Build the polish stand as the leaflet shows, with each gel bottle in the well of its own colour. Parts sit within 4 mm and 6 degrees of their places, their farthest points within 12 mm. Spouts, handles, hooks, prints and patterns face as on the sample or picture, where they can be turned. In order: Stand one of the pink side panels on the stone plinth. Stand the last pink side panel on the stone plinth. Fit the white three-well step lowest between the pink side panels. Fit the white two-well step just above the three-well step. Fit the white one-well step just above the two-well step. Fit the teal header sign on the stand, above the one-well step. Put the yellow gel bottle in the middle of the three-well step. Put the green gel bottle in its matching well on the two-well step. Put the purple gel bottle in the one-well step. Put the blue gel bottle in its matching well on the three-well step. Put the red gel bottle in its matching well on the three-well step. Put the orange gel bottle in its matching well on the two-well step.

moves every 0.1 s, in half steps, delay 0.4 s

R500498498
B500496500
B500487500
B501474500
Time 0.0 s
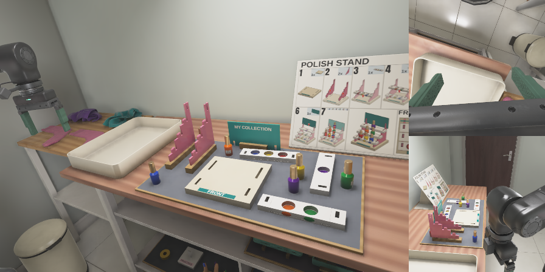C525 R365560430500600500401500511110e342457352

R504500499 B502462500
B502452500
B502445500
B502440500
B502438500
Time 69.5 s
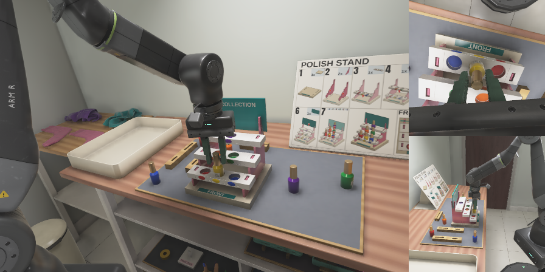C525 R494583387500600500402500521027e436463349

R529406495500490500500
R558430493500482500509
R583476489500476500500
R598514488500472500500
R602534487500470500500
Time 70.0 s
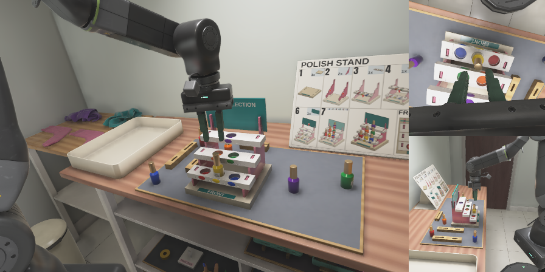C525 R495564386500600500402500520027e430459342

R602538487500468498500
R602538487500468498500
R600538487500470498500
R600538487500470498500
R600536487500470498500
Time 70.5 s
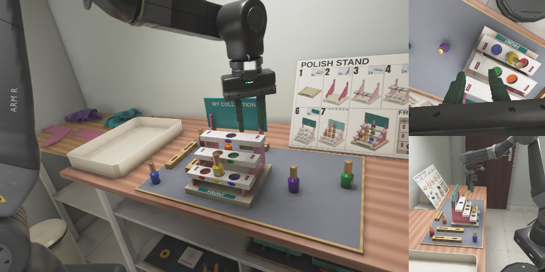C525 R520563383499600500400499495036e443464345

R600536487500470498500
R600536487500470498500
R596536488500472498500
R588534488500474498500
R561534491500482498500
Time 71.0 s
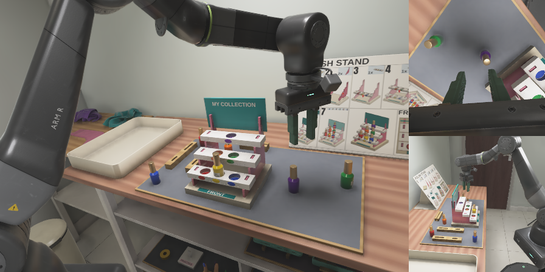C525 R549573380499600500406499466036e465478351

R534532494500490498500
R513518498
hold
hold
R498496500500500500500
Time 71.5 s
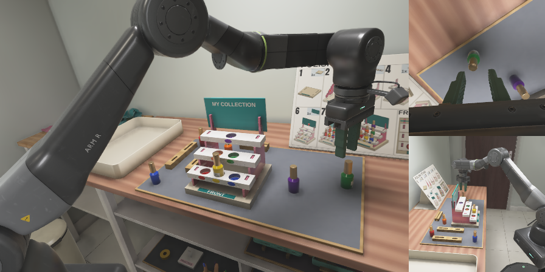C525 R571584377499600500416500446036e484498354

R498498500
R498510500
R498528498
R498540498
R498542498
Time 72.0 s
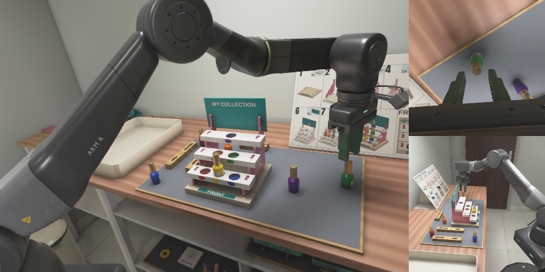C525 R573585377500600500417500445036e486500354

R498532500
R498514500
hold
hold
R498496498500500500464
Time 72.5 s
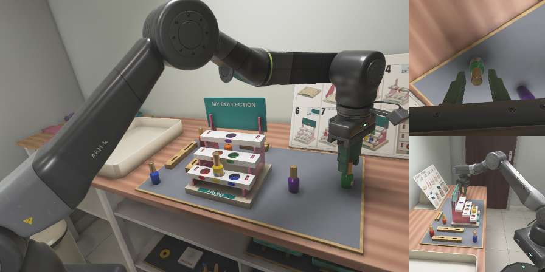C525 R573594377500600500417500445036e488503355

hold
hold
hold
hold
hold
hold
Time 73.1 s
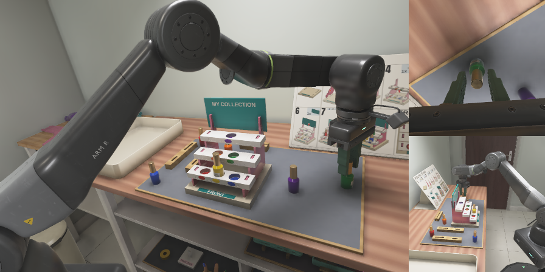C525 R573595377500600500417500445023e488504355

hold
R491478496500502500500
R478458488500508500500
R450452474500524498500
R424458463500538500500
R407456462500546500500
R404456469500550502500
R400456481500554502500
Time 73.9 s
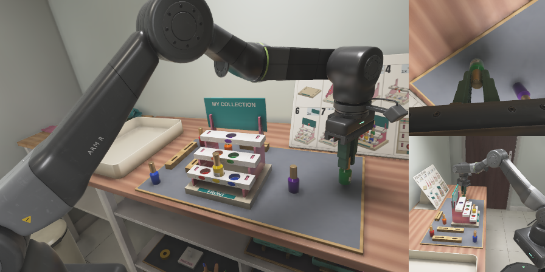C525 R569590375500600500414500449015e486500354

R400456493500556502500
R401454508500556500500
R404452520500556500500
R407452537500558502500
R413454551500556502500
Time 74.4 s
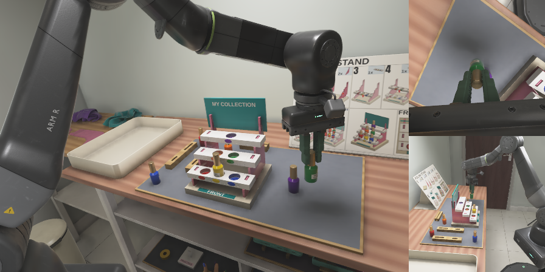C525 R544578368500600500400500494015e467478346

R421456562500554502500
R428462570500552500500
R435482573500548500500
R446504571502542502500
R467526547502526502500
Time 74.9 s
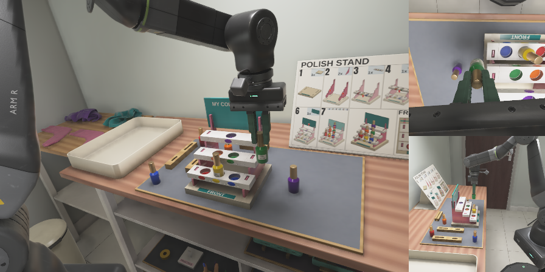C525 R519566377500600500411501546015e446464344

R484538521502512500500
R495526505
R498508500
hold
hold
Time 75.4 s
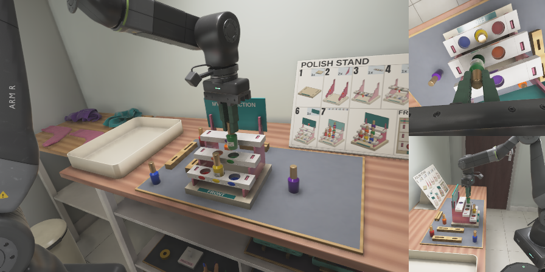C525 R506566393500600500433500574015e438463348

R498504498
R498510498
R498514498
R498516500
R498516500
R498514500
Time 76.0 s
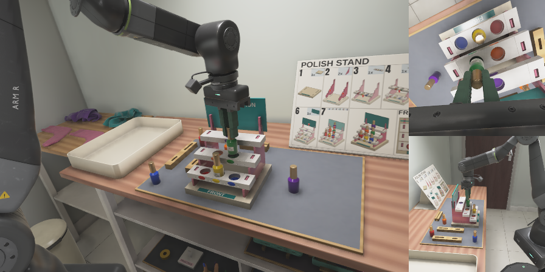C525 R505569394500600500434500575015e439464350

hold
R496500497
hold
hold
R498500500500500500512
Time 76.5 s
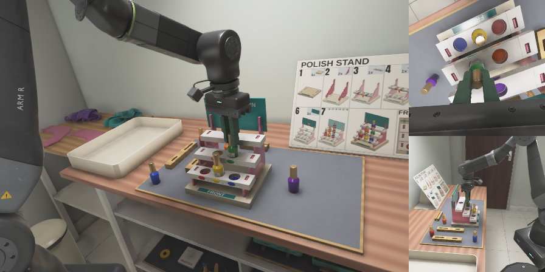C525 R506574394500600500434500575015e440465351

hold
R498498500
hold
hold
hold
R498474498
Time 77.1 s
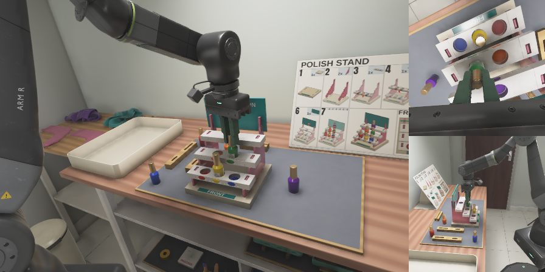C525 R505574394500600500434500575021e440465351

R498444498
R498416498500504500500
R505406497500512500500
R518422491500534500500
R529452485500558500509
R536486482500568500500
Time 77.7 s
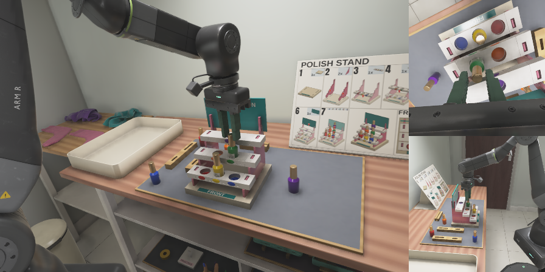C525 R506568394500600500434500575027e438463349

R538508483500572500500
R538522483500572500500
R538526485500572500500
R536530484500572500500
R536530482500572500500
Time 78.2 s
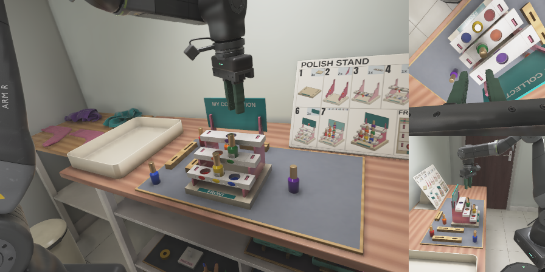C525 R512552391500600501467500594027e437462345

R538530483500572498500
R538530483498572500500
R536530482500572500500
R538530483500572498500
R538532483500572498500
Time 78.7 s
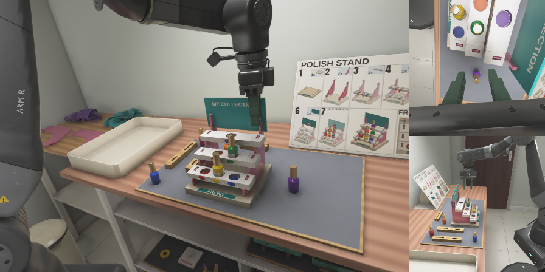C525 R523560387500600500535500594036e446466348

R536538484500572500500
R534552484500568500500
R529562485500558498500
R518560489500538498500
R507548495500518500500
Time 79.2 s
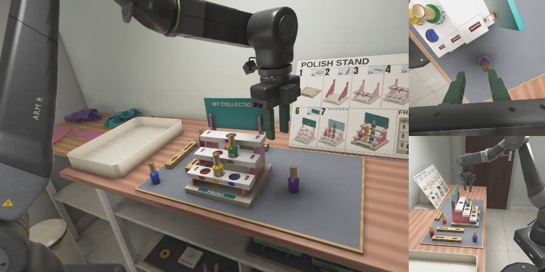C525 R534569382500600500587500550036e456471350

R500528498500506500500
hold
hold
hold
R498518500
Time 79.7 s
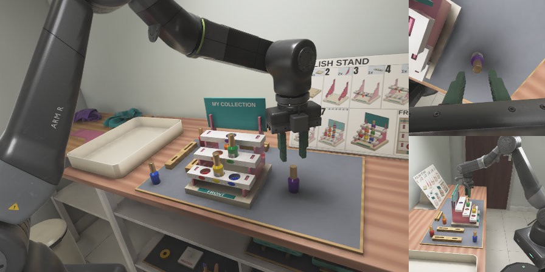C525 R540584379500600500600500507036e465479352

R498538500
R498546500
R498538500
R498522498
hold
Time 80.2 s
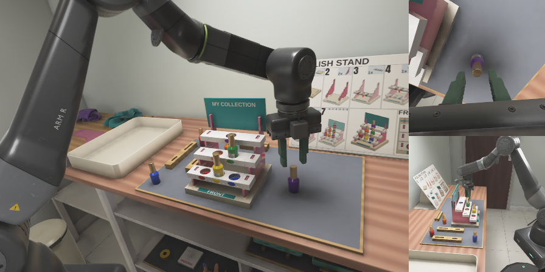C525 R540588379500600500600500507036e466479353

hold
R498498500500500500464
hold
hold
hold
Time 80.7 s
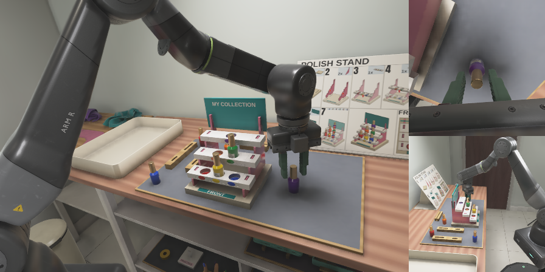C525 R541595379500600500600500507036e469483355

hold
hold
hold
hold
R498474500
R498444500
